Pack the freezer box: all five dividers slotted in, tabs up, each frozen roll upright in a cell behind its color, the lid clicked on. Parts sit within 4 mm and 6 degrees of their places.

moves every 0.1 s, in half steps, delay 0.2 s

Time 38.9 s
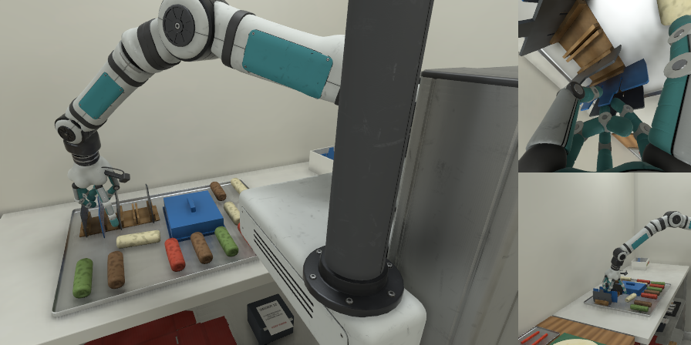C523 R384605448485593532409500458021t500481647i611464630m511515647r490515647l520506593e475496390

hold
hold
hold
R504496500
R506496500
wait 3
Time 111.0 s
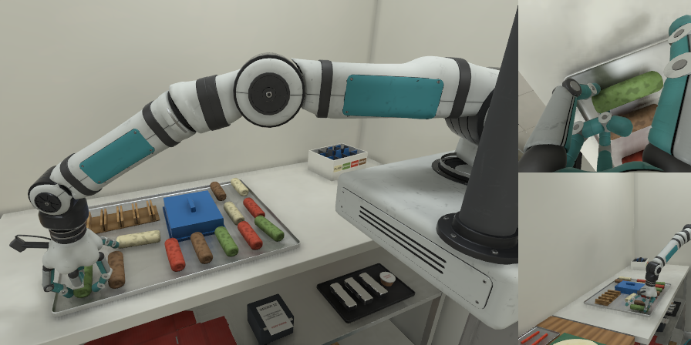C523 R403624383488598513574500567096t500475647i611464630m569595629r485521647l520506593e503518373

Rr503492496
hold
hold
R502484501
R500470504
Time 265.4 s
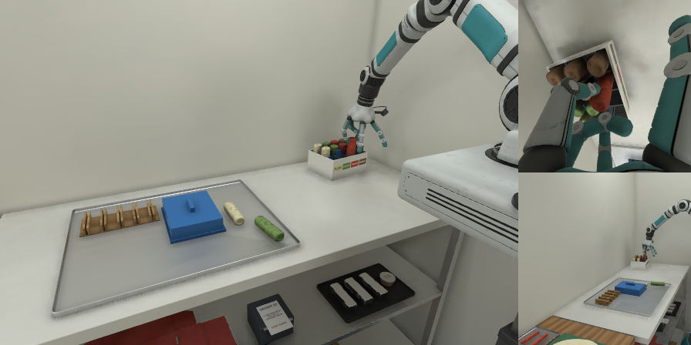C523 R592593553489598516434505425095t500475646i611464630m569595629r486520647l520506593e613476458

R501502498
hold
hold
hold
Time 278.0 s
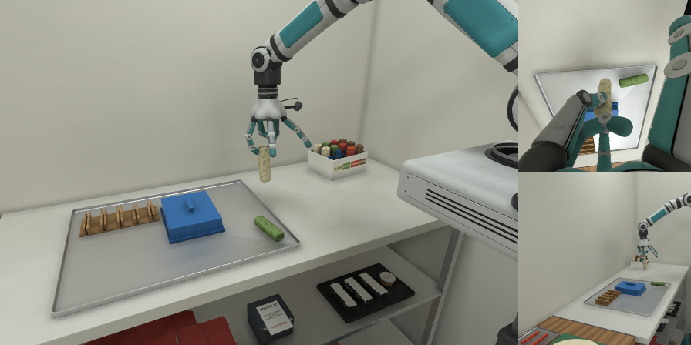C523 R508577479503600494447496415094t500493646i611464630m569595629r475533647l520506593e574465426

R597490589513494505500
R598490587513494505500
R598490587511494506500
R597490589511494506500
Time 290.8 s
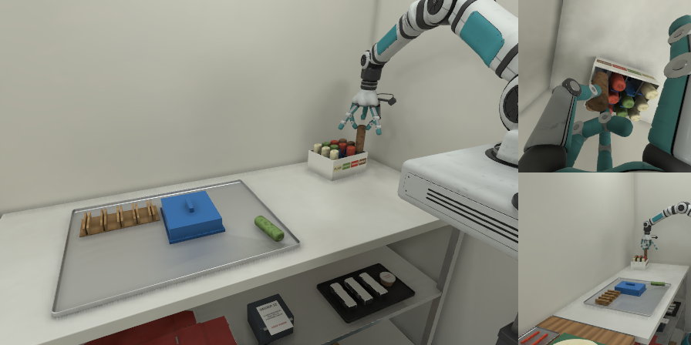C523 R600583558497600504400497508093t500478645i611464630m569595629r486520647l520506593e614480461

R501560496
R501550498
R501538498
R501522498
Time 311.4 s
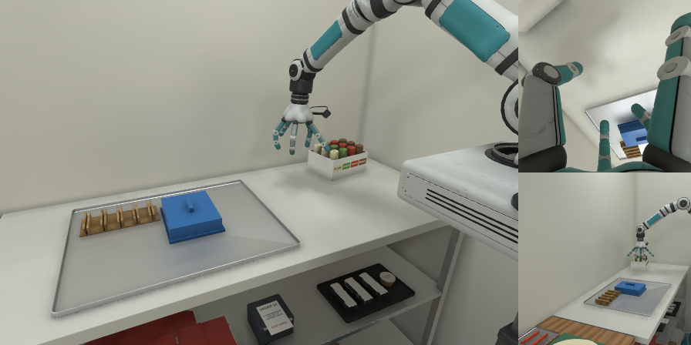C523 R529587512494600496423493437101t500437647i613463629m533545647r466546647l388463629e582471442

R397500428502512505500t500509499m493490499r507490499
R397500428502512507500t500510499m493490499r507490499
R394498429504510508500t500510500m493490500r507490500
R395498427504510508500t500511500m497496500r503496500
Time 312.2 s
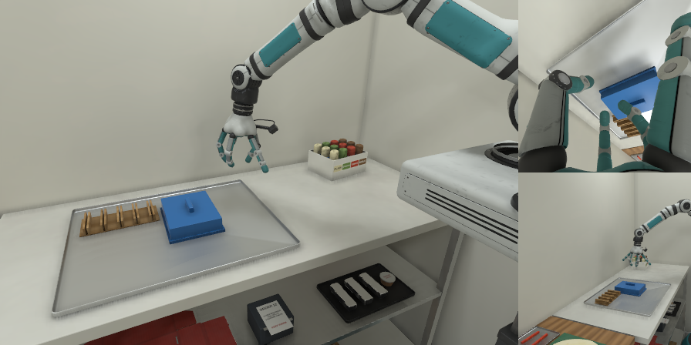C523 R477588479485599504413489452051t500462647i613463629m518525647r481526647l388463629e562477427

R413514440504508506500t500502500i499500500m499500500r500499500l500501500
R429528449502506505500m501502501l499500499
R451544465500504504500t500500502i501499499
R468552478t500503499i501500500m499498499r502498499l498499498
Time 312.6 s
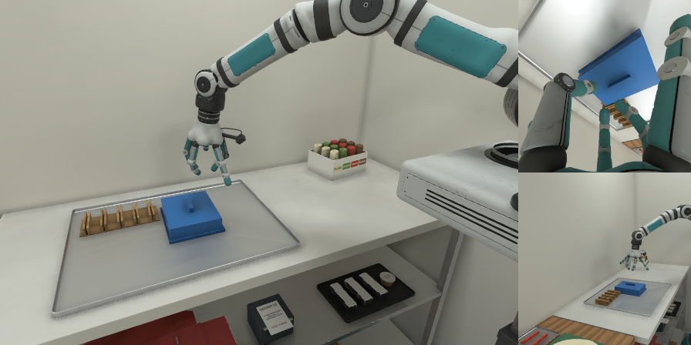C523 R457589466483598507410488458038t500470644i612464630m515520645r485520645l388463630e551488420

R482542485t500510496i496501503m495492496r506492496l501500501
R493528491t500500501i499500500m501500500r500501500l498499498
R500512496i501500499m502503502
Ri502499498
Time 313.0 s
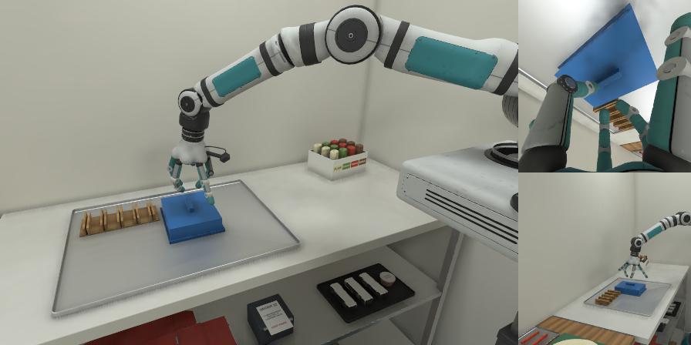C523 R446600458482598509409487460035t500473645i612464630m515520645r485520645l390464631e546500418

Rl498500498
Ri504499496m501501500r499501501
Ri504499496
Rl497499497
R504496501i502499498
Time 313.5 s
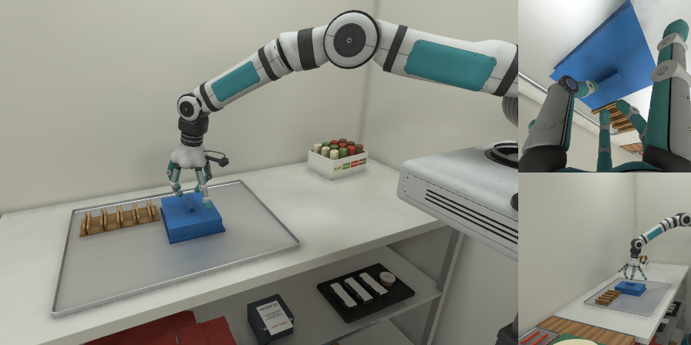C523 R445602458481598509410486460041t500471647i609465633m517523647r483523646l389464631e545501418

hold
Rl498499498
Ri504499496
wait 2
R504504500
R504512500
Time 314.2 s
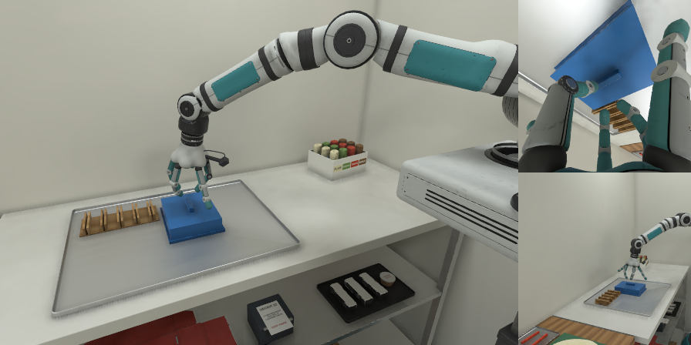C523 R445602458481598509410486460042t500471647i609465633m517523646r483523647l387463629e545501418

R504524500
R504532500
R504536500
R504534500
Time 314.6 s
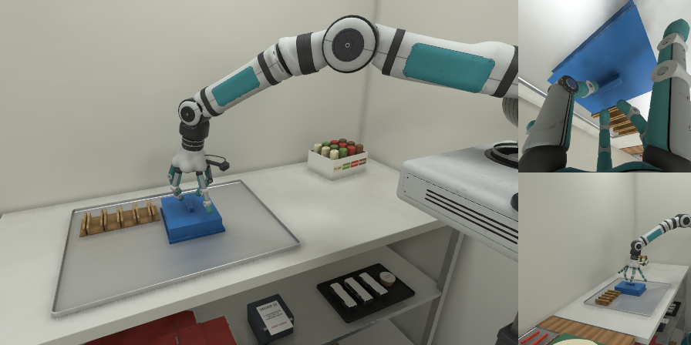C523 R446606458482598508410486460042t500471647i609465633m517523646r483523647l387463629e545503418

R503526499
R503516499
R503506499
hold
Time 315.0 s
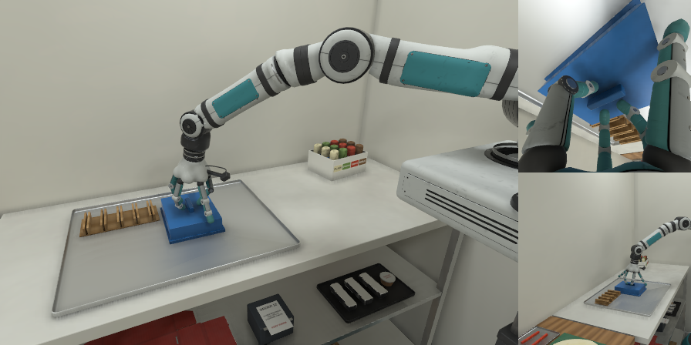C523 R446613459482598509410486460042t500471647i609465633m517523646r483523647l387463629e544508419

hold
Rt500500501
Rt500503500m498497500r503496500
Rt500504500m497497500
Rt500504500m497496500r503496500
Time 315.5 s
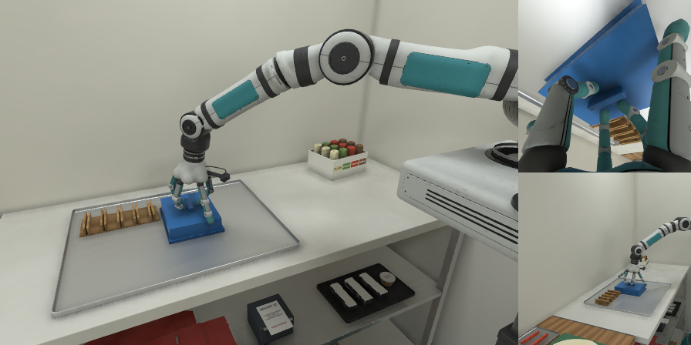C523 R446614459482598509410487460041t500472646i609465633m517523646r483523647l387463629e543509419

R503500497t500504501m497496500r503495500
Rt500504501m497496500r503496500
Rt500504500m501500500r500499499
Rt500505500m501501500
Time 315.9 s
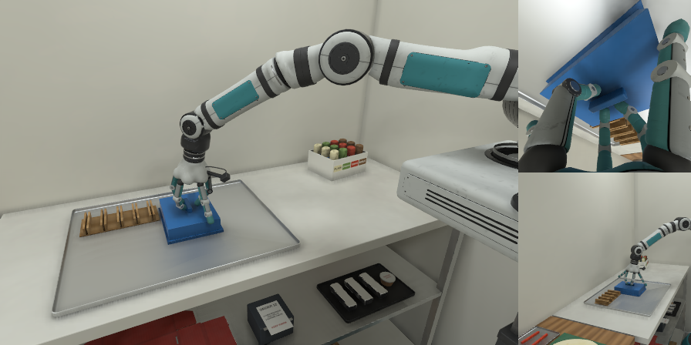C523 R446614459482598509410487460032t500477646i609465633m514520647r486520647l387463629e543509419

R504500500t500505500
Rt500504500
Rt500505500
Rt500505500
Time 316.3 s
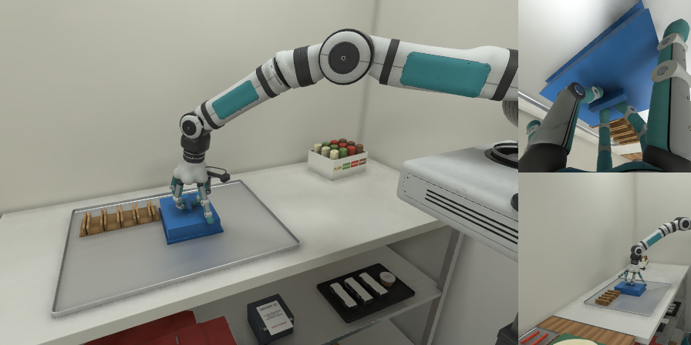C523 R446614458481598509410486459028t500483646i609465633m514520647r486520647l387463629e543509419

Rt500504500
Rt500505500
Rt500505500
Rt500505500
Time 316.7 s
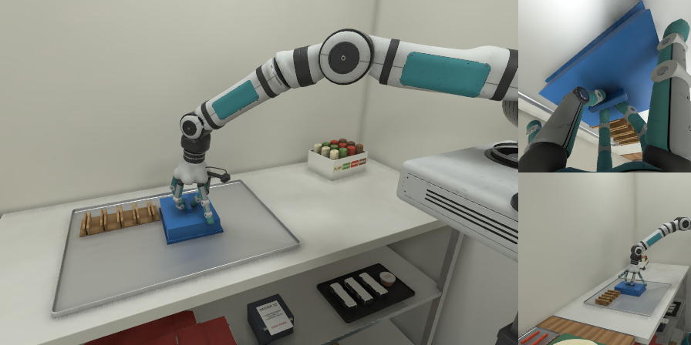C523 R446614458481598509410486459024t500489646i609465633m515520647r486520647l387463629e543509419

Rt500505496i503499497m496494497r504495497l501500501
Rt500513490i501500499m491487493r509487493l504501503
Rt500521483i498501502m486480487r513481488l507502506
Rt500522483i495502504r512482488l506502505
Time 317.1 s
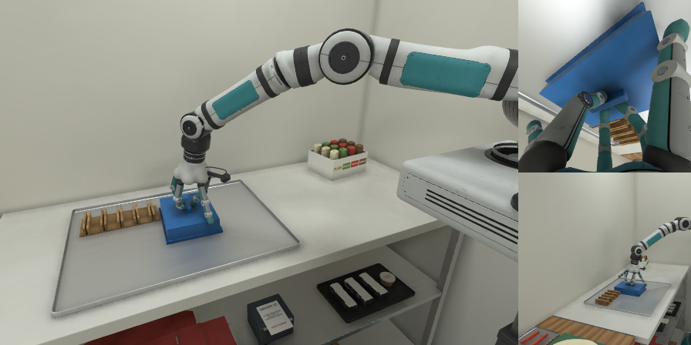C523 R446614459481598509410486459022t500493647i609465633m514520647r486520647l387463629e543509419

Ri495502504l506502505
Rt500521484i495501504l506502505
Ri494502504l506502505
Ri495501503l506502504
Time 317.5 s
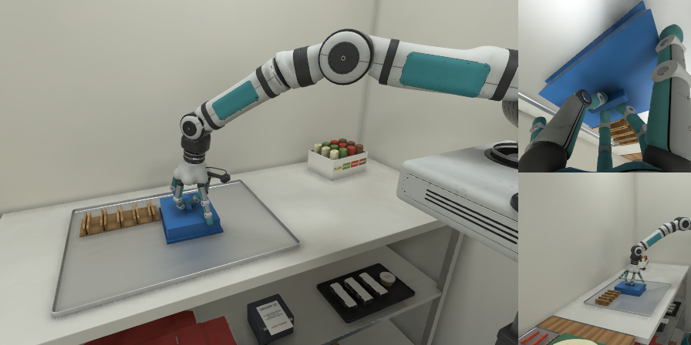C523 R446614459481598509410486460017t500494645i605466636m512518646r488518645l394465635e543509419

hold
R504496500
R503488499m489482489r510482489l504502502
R504474500501502503500l505502503
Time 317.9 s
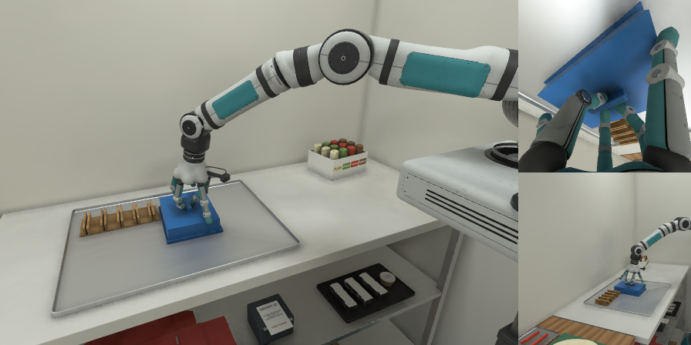C523 R446614458482598508410486460017t500494645i603467638m512518646r488518645l402468641e543509419

R512450507501506503500l505502503
R522426515502510501500m490482488l505502502
R536408524500516500500
R548402532500522500500
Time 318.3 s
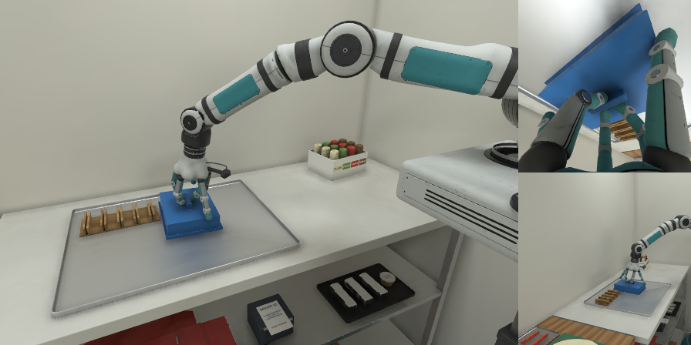C523 R447609459481598509409486461017t500494645i602467638m512518646r488518645l406470643e545504419

R561410544500526500500r510481489l502500501
R572428552500528500500
R584454561500528500500
R592474568501530498500
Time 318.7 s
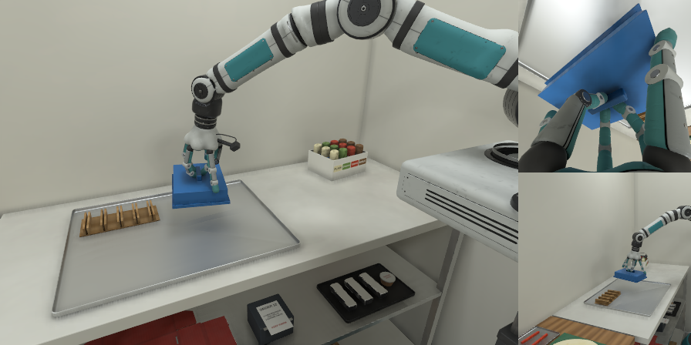C523 R456589467482598512404486476017t500494645i602467639m512518646r488518645l410471644e552486420

R599488573499530497500
R600494575500530500500
R602496576500530500500
R603494574500530500500r509481489
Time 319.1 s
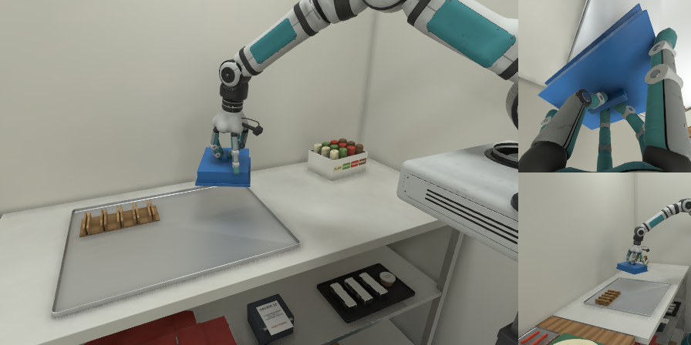C523 R476583482486598516401486498017t500494645i602467639m512518646r488518645l411471645e563475424

R600494575500530500500
R600494575501530498500
R602496576501530498500
R602496576500530500500
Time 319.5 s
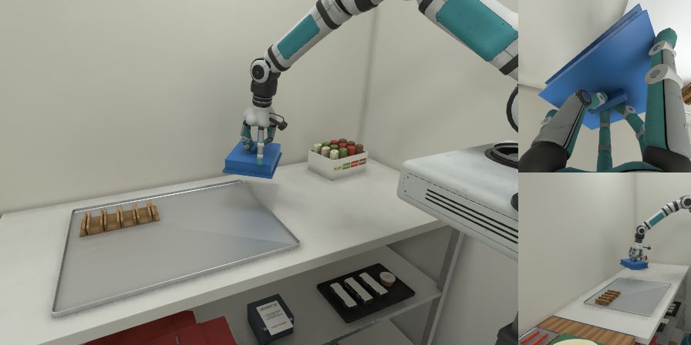C523 R498582499489598518403485521017t500494645i602467639m512518646r488517645l411471645e572469430

R602494576500530500500
R602494576501530498500
R603496574501530498500m491482489
R601496573500530500500
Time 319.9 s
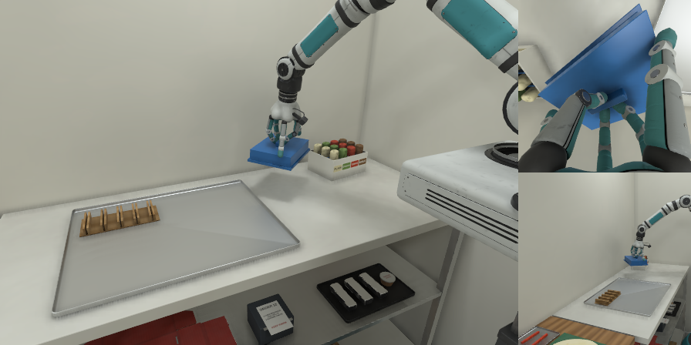C523 R518582514493598520410486541017t500494645i602467639m512518646r488517645l411471645e581467437

R600494575502530501500r508480489
R602494576503530499500
R602496576501530498500
R600496575500528500500
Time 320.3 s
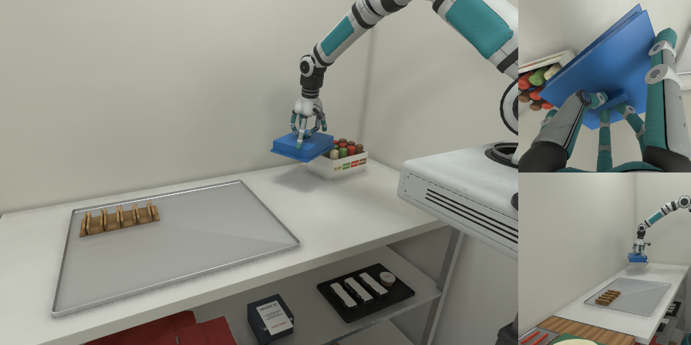C523 R543582533499598521423486563017t500493645i602467639m512517646r488517645l411471645e589469444

R596496574502526501500
R592498568500524500500
R577502556500518500500
R561504544503510499500
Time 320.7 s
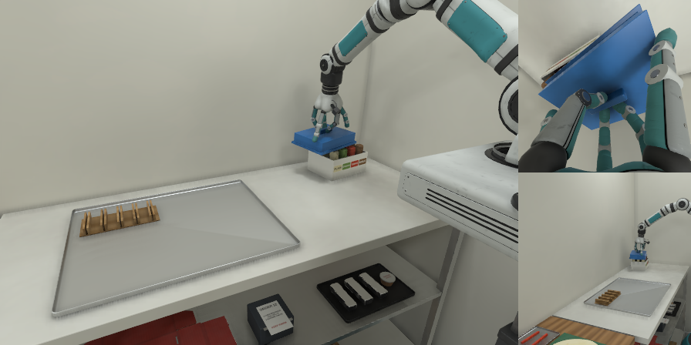C523 R565581550504598520439486578017t500493645i602467639m512517646r488517645l411471645e597474452

R539504527503504499500
R521500512
R509498503
hold
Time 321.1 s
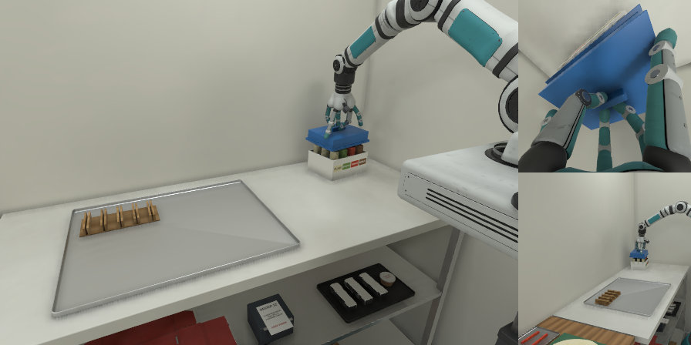C523 R578582560506598520446486583016t500493645i602467639m512517646r488517645l411471645e602479458

R501498498
Rt499521484m492481489r508480488
hold
hold
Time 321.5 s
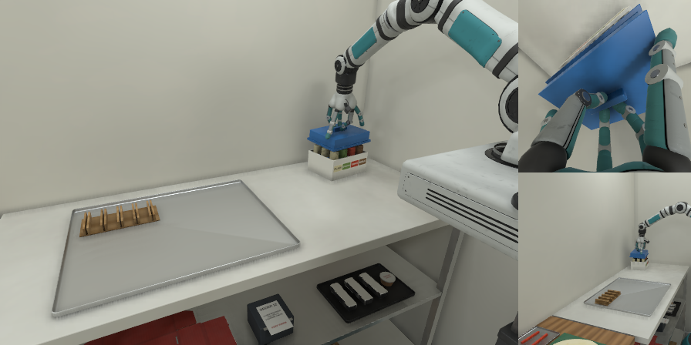C523 R580583561506598520446486583016t500493645i602467639m512517646r488517645l411471645e603480459

R501496496
R500496496
hold
hold
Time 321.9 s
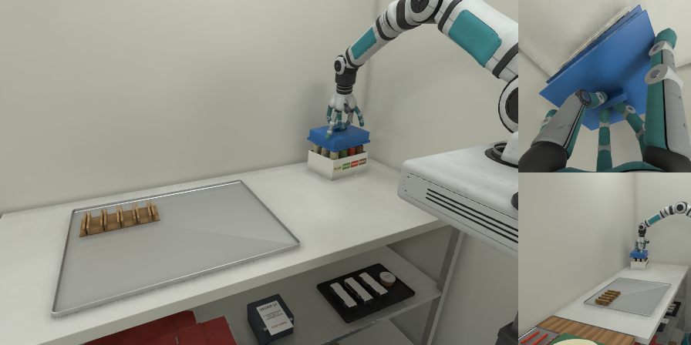C523 R580583561506598520446486583016t500493645i601467639m512517645r487516645l411471645e603479458

R502502501494500498500
R502510501486500497500t499523484m492483490r506482490
R503522499484500496500t499523483
R504532500489500496500
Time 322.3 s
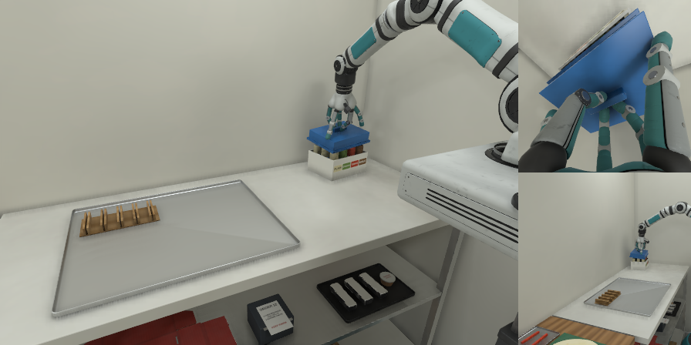C523 R580583560506598520446487583016t500492646i599468641m512516645r488516644l411471645e602481459

R503534499494500498500t499524483
R503530499t499524482i503499498m493483490
R503522497
R501516496
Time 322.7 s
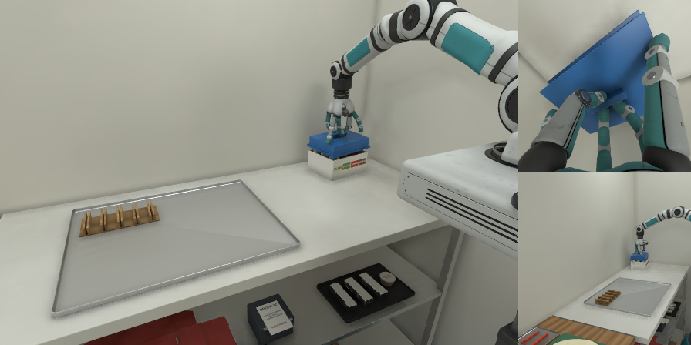C523 R580590561509599510446497584016t500492646i597469642m512516645r488515644l411471645e601489464

R501512496t499524483
R501512496t499524483
R501512498t499524482r506483491
Rt499524482
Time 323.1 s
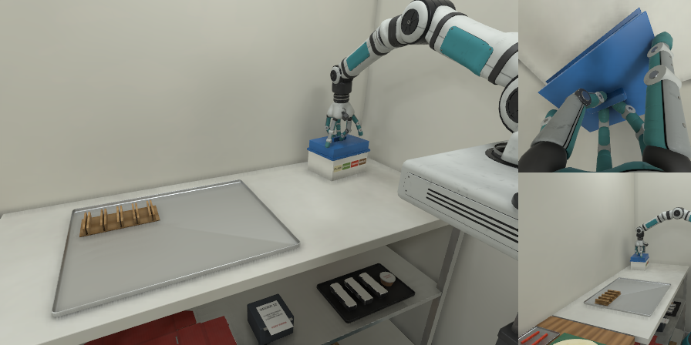C523 R580593561508599509446497584016t500492646i599468641m512516645r487515644l411471645e601491465

Rt499524483
Rt499524483
R500500500503500499500t499524483
R500502500t499524482
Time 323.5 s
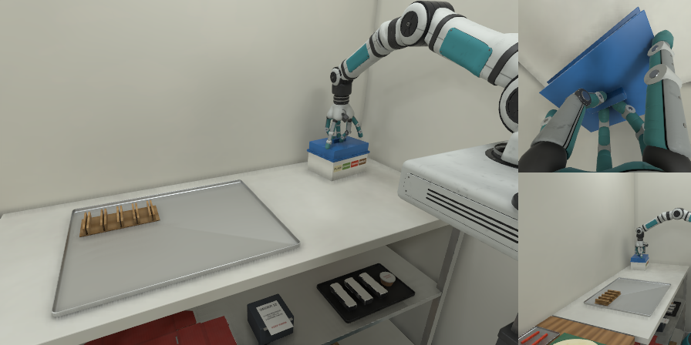C523 R580595560508599508446497584016t500492646i599467640m512516645r488515645l411471645e601492465

R502504501t499524482
R503508499t499524482m493483490
R501512498t499524482
R501518498t499524482
R501522498t499524482r505483491
R503526499t500523483m488485489r512486490
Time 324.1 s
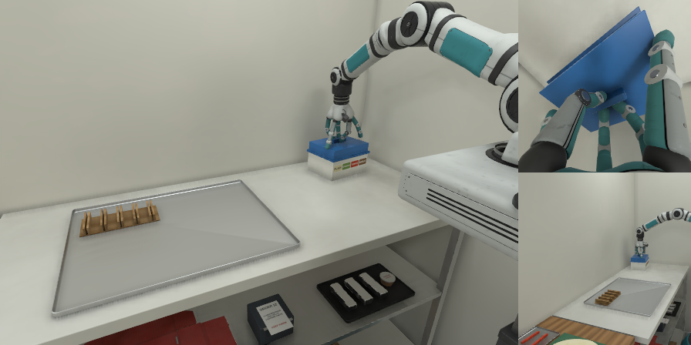C523 R580595560508599508446497584016t500492646i600467640m512516645r488515645l411471645e601493465

R503530499
R503530499
R500530500
hold
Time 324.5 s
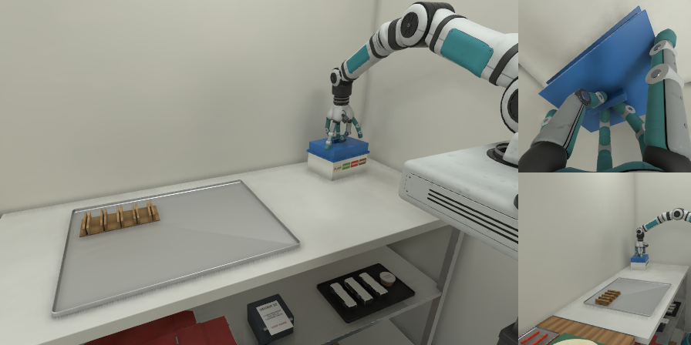C523 R580595560508599509446496584015t500492645i601467639m511516645r489516644l411471645e601493465

hold
R500526500
R500522500
R500516500
R500508500
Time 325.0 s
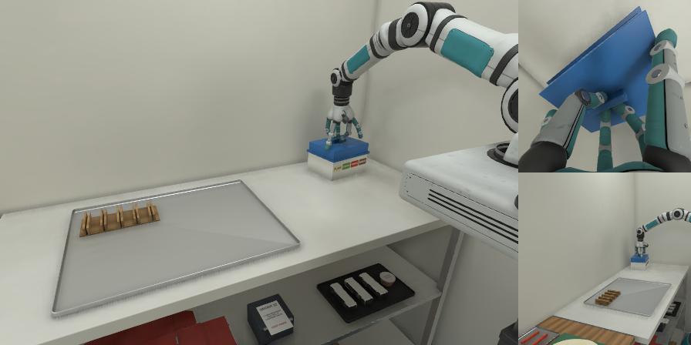C523 R580595560508599509446497584015t500493645i602468639m510517645r490517644l411471645e601493465

R500500500
R500494500
R500492500
R500490500
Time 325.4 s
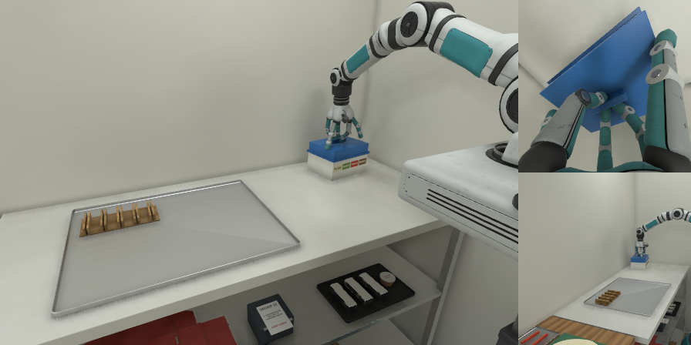C523 R580595560508599509446497584015t500493645i601468639m510517645r490517644l411471645e601493465

R499488502
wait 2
R500492500t500512492i501500500m495491495r505492495
Rt500499500m500499500r500499500
R500494500m500501500r500501500
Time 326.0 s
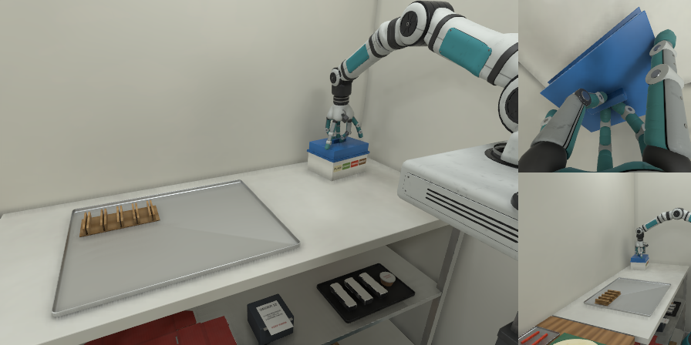C523 R580595560509599508446498584015t500493645i601468639m511517645r490517645l411471645e601492465

Ri501499499m500501500r500501500
Rt500501499i498500502r499501500
Rt500500499m501501500r499501500
Ri499501501m501500500r499500500
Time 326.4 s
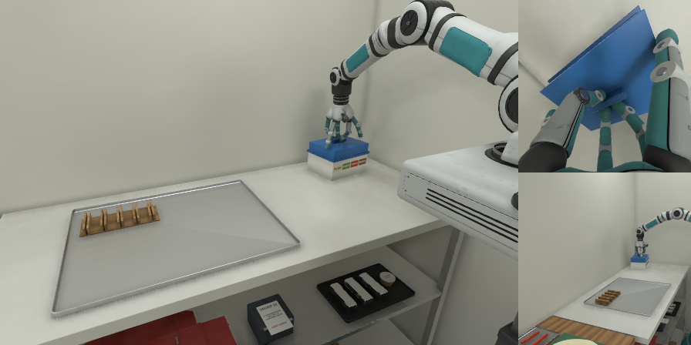C523 R580595560509599509446497584019t500489646i602468639m511518646r490518645l411471645e601492465

R501490498t500499499m502502500r498502500
R503478499t500492499i502499498m505506500r495506500l491497495
R504460495t500483499i509497493m507509501r492509501l487496492
R504442489t500481500m509510501r491511501l487496492
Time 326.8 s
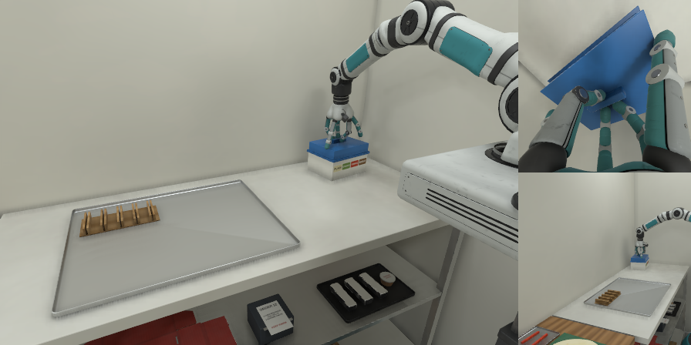C523 R580594560509599509446497584021t500488646i600468640m512519646r488518645l411471645e601491464

R507424475t500486501i507497494m507508501r493508501l488496492
R511418457i504498496m504504500l491497494
R516416444t500498501i504498497m501501500r499501501l492498494
R518420439m499499500r500499501l494498495
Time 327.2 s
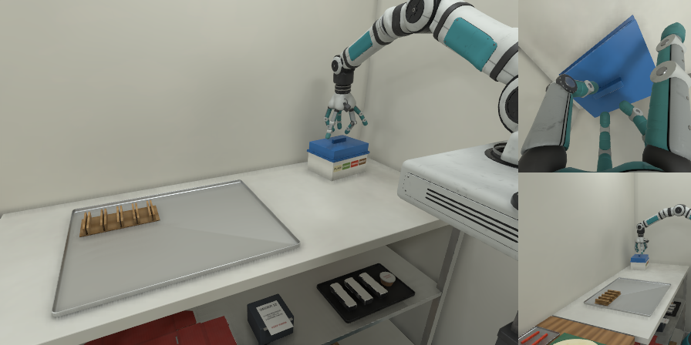C523 R580582558509599510446497584052t500469645i607466635m521529646r480529646l397466637e602483460

R517434449m499498500r501498500
R511454464i504499496m498498500r501498500l497499497
R508476479m498498500r502498500
R503490491m499498500r502498500l499500499
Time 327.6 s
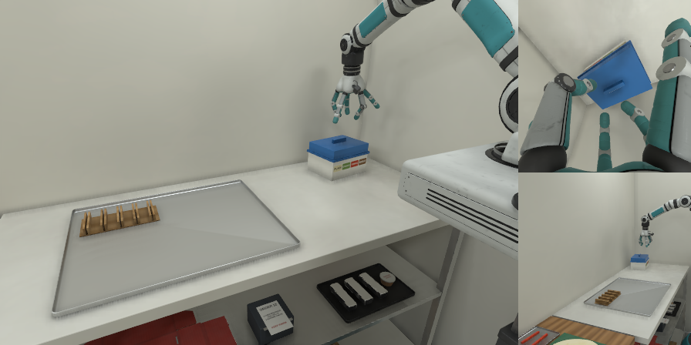C523 R584565546508599510446496584054t500467646i610464632m521529646r479530647l389464630e606466449

Rr501498500
hold
hold
hold
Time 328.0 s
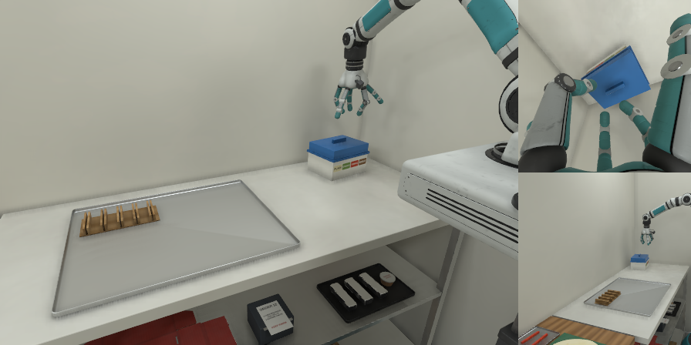C523 R584562543509599510446497584051t500467646i612463629m520527646r480528647l387463629e606463446

hold
hold
hold
hold
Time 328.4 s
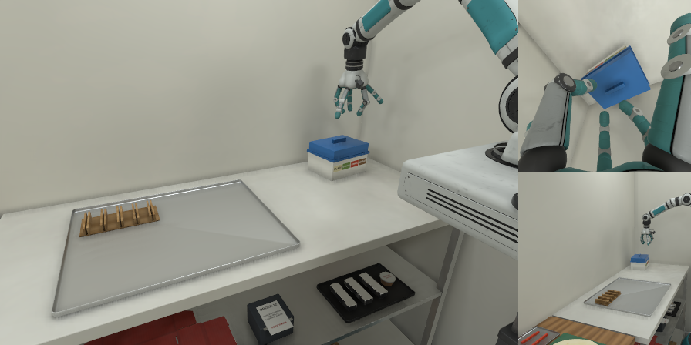C523 R584562543509599509446497584050t500467646i613463629m520527646r480527647l387463629e606463446

hold
hold
hold
hold
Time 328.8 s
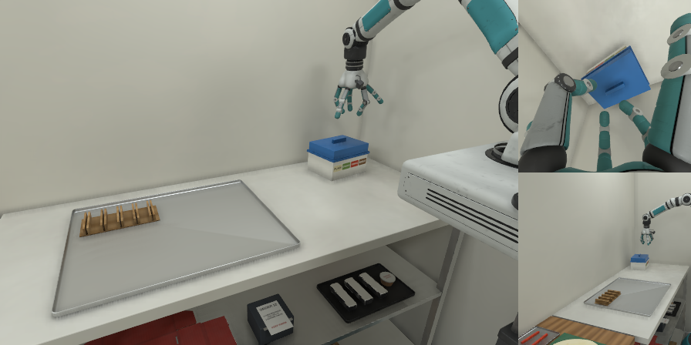C523 R584562543509599509446497584050t500467646i613463629m520527646r480527647l387463629e606463446

done
